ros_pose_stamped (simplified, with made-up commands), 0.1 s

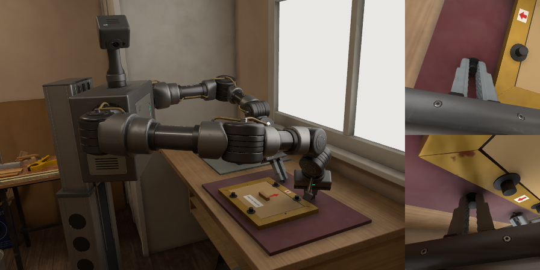R 684 -57 31, 10 55 -83, -98 18 0, 12. L 620 93 32, 29 -48 -83, -86 -51 0, 12. Base. Camera 394 -1080 556, -6 96 -28, 100 5 -5
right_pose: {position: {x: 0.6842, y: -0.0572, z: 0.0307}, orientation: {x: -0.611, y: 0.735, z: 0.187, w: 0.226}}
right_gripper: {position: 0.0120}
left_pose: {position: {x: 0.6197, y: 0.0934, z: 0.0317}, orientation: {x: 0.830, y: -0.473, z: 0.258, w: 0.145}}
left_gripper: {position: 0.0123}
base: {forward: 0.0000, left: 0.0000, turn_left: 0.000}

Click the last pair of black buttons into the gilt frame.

right_pose: {position: {x: 0.6848, y: -0.0581, z: 0.0415}, orientation: {x: -0.611, y: 0.735, z: 0.188, w: 0.226}}
right_gripper: {position: 0.0003}
left_pose: {position: {x: 0.6195, y: 0.0921, z: 0.0404}, orientation: {x: 0.830, y: -0.473, z: 0.256, w: 0.145}}
left_gripper: {position: 0.0003}
